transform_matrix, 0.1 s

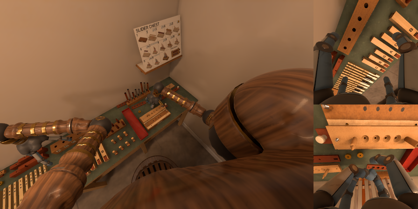R 651 -240 861, 24 12 -96, 50 84 23, 0, tips 0 20 150, 30 0 179, 0 27 179, -30 0 179. L 536 541 980, 0 0 -100, 0 -100 0, 195, tips 0 110 179, 110 0 179, 0 -110 179, -110 0 179. Base. Head -25 56. Camera 101 -31 1716, 50 -24 -83, -42 -91 0
right matrix: -0.832 0.500 0.240 0.651 0.537 0.835 0.119 -0.240 -0.141 0.228 -0.963 0.861; gripper: 0.000; thumb: 0.000 0.020 0.150; index: 0.030 0.000 0.179; middle: 0.000 0.027 0.179; ring: -0.030 0.000 0.179
left matrix: 1.000 0.000 -0.002 0.536 0.000 -1.000 0.001 0.541 -0.002 -0.001 -1.000 0.980; gripper: 0.195; thumb: 0.000 0.110 0.179; index: 0.110 0.000 0.179; middle: 0.000 -0.110 0.179; ring: -0.110 0.000 0.179
base: 0.000 0.000 0.000
head: -0.438 0.980

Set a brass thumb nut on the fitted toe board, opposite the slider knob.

right matrix: -0.762 0.621 0.182 0.661 0.644 0.756 0.116 -0.251 -0.065 0.206 -0.976 0.843; thumb: 0.000 0.019 0.152
head: -0.435 0.980
